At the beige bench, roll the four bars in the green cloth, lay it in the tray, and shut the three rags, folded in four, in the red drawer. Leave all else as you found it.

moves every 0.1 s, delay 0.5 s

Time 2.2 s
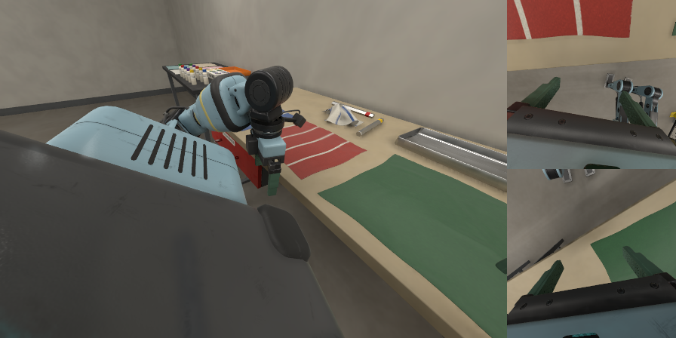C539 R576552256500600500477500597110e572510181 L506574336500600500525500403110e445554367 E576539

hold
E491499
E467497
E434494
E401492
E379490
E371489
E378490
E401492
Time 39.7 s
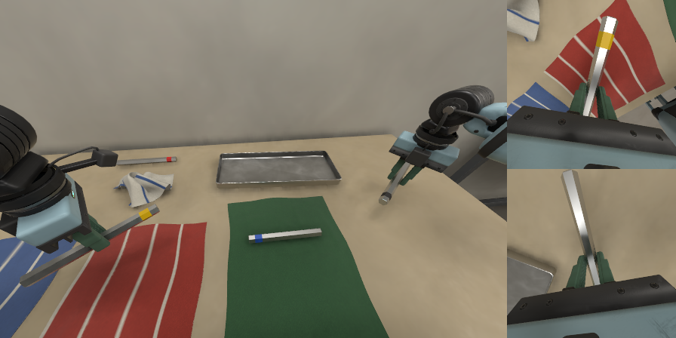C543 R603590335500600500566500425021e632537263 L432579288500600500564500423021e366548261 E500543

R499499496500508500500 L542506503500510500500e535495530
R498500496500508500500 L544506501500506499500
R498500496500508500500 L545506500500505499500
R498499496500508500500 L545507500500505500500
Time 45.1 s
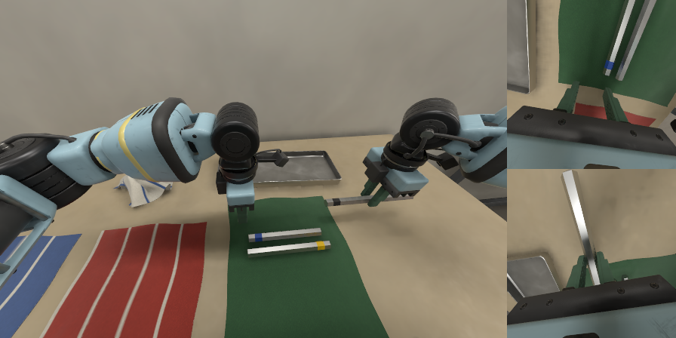C543 R572591318500600501510501400021e629537266 L488589312500600500511500401045e413545297 E500543

R476500492 L460501528503500500500
R475500492 L460502529504500501500e480497489
R475500492e486495514 L460502529504500501500e483496490
R475499492 L460502529504500500500e486499491
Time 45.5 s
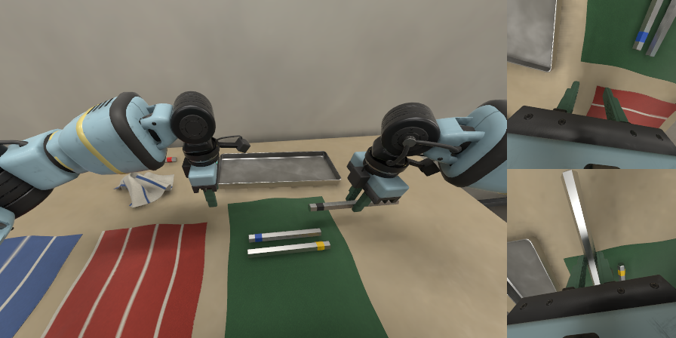C543 R561591314500600501510501400021e625537272 L468588323500600500511500401045e399546292 E500543

R475499492 L461502529504500500500e487499491
R476501492 L460503529503500500500
R476500492 L460502530503500501500
R475499492 L461502530504500501500
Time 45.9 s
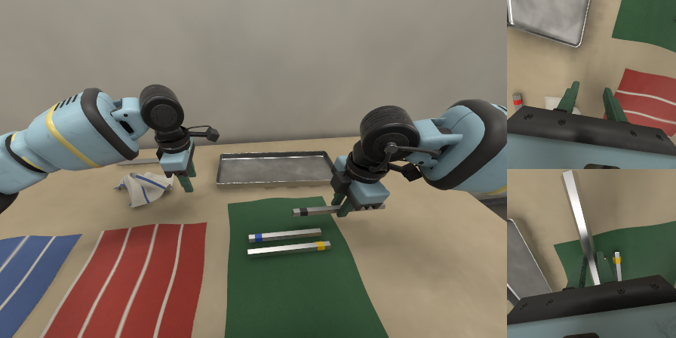C543 R550591311500600500510500400021e619535277 L450588335499600504511504401045e390545286 E500543

R475501492 L460503529504500500500
R476502493 L460502529504500500500
R477504494 L461502529504500501500
R479509495 L461502530504500501500
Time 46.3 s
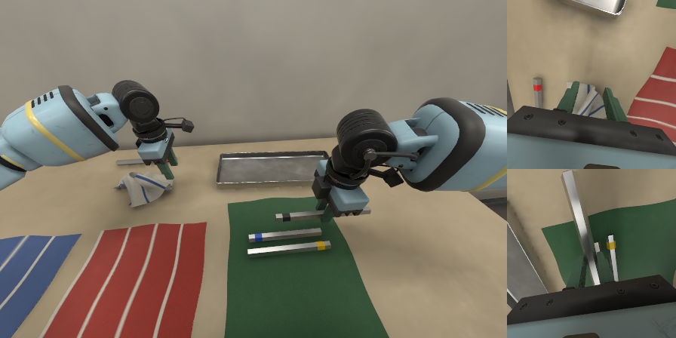C543 R539591307500600501510501400021e612534283 L432589348499600509510509401045e386545283 E500543

R481513496 L461503529504500501500e507496506
R485513497e486499507 L466502526504500500500
R488512497e487481504 L473501521503500500500
R492509498 L482501515502500501500
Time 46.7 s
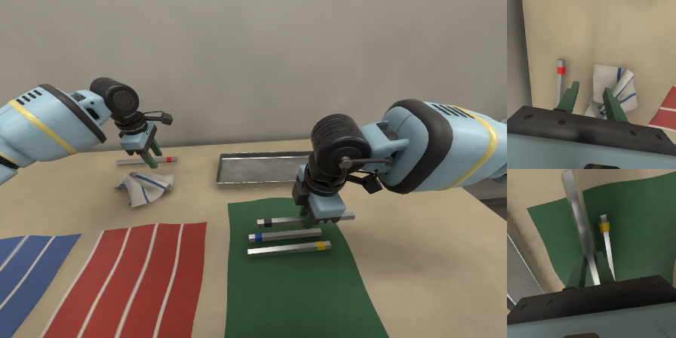C543 R528592304500600501510501400021e604534289 L415591361499599514510514402045e385545283 E500543

R496505499e489473499 L489500509e506499504
R499503499499500500500e492474498 L495500505501500500500e503500502
hold
hold
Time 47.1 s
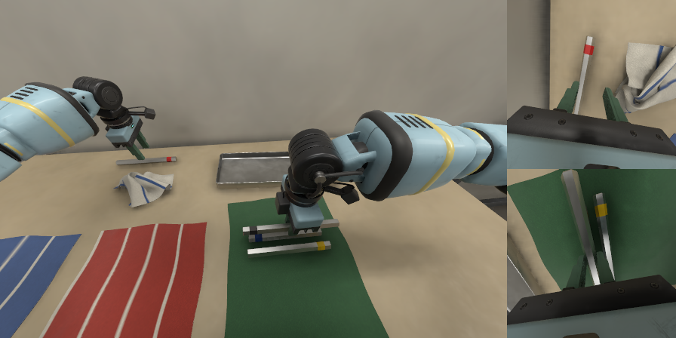C543 R521598302500600500510500400021e597532292 L399592372499598518510518402045e389544285 E500543

hold
hold
hold
R499499501 L499502500499500500491
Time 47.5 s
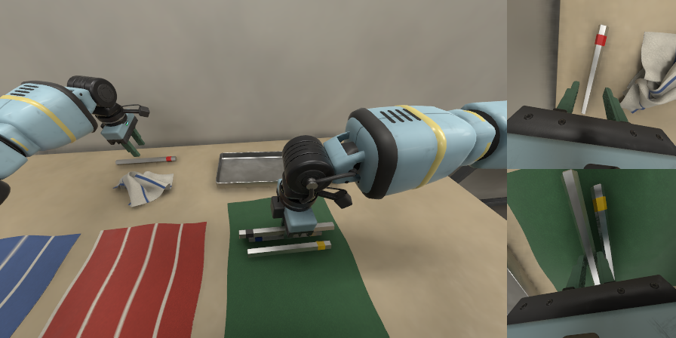C543 R520599302500600500510500400021e594524292 L396592374499598520510520402045e391544287 E500543

R499500501 L499505501498500500500
R500502501 L498509502496500500500
R500502502 L497511503495499500500
R500502502 L497513503494499500500
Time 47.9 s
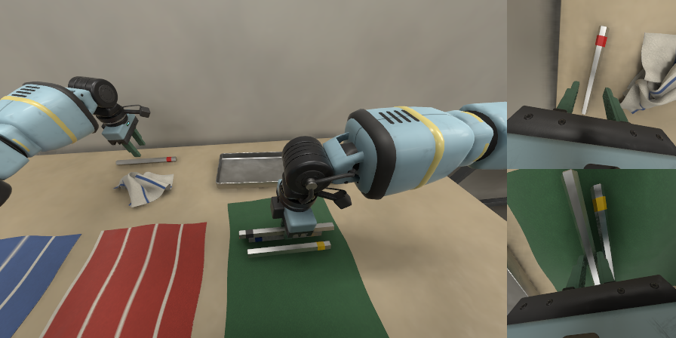C543 R520599302500600500510500400021e594525292 L396592374499598519510519402045e391544287 E500543

R499503501 L497514503494499500500
R499504501 L498516502
R500504501 L499517502499500500500
R500503500 L498516502
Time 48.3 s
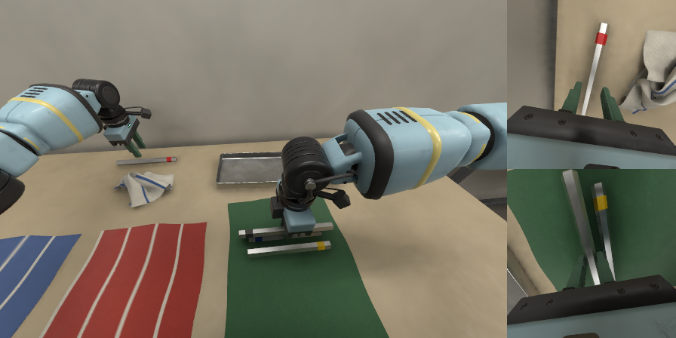C543 R520600303500600500510500400021e593525292 L395596375499599514510514402036e396545290 E500543

R500502500 L500513501
L500509501
R500501500 L499505501
L500502501
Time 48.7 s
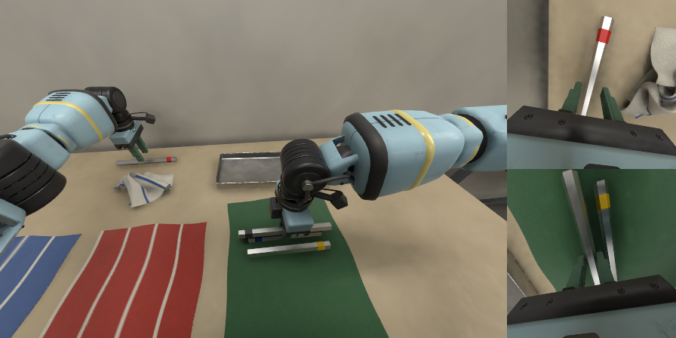C543 R519602303500600500510500400021e593526293 L394603376499600508511508401036e408546295 E500543

hold
L500500500
hold
R500500500500500500510 L500500500500500501464
